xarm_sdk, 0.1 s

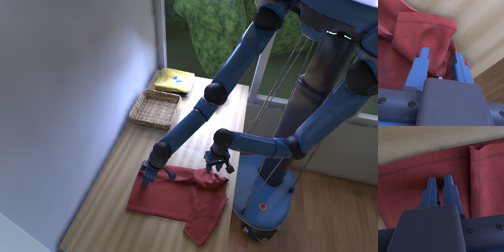R 728 -107 20, 36 -13 -92, -68 -71 -17, 11. L 455 16 71, 5 -6 -100, -96 26 -6, 36. Base. Camera 883 456 1036, -37 -55 -75, -85 52 3
right.set_servo_cartesian([728.2, -107.3, 20.0, -169.8, -20.0, -47.2])
right.set_gripper_position(103)
left.set_servo_cartesian([454.9, 16.4, 71.5, -176.3, -2.4, -105.5])
left.set_gripper_position(323)
base.move(0.0, 0.0, 0.0)

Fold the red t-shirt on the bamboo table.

right.set_servo_cartesian([727.4, -107.5, 17.5, -169.8, -19.8, -47.2])
right.set_gripper_position(104)
left.set_servo_cartesian([453.1, 14.1, 80.3, -176.4, -3.4, -98.2])
